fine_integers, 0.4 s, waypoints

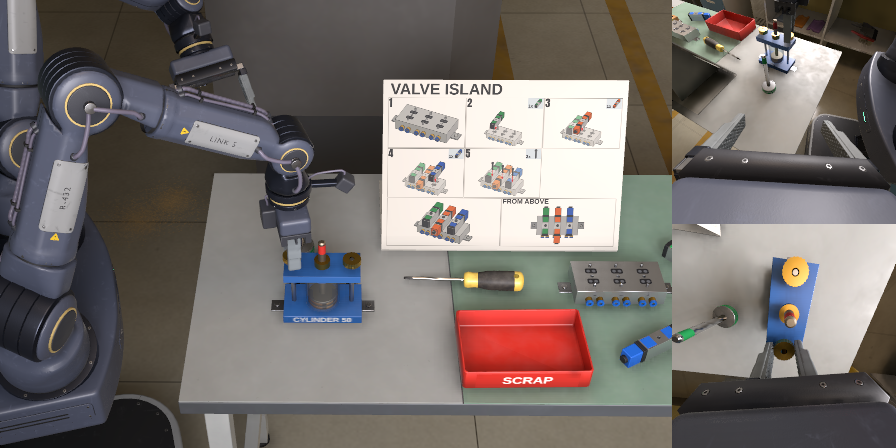R 465 -102 923, 0 0 -100, -5 -100 0, 29. L 410 211 978, 16 -74 -65, -98 -16 -6, 110. Base. Camera 245 -1216 2037, 19 71 -68, 97 -26 0
46467,-10206,92267,-31393,808,-76,2876,40999,21079,97824,18679,-16288,9107,11000,0,0,0

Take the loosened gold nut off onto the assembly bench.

46467,-10206,94267,-31391,859,-48,0,40997,21034,97842,18684,-16300,9113,11000,0,-3,-1
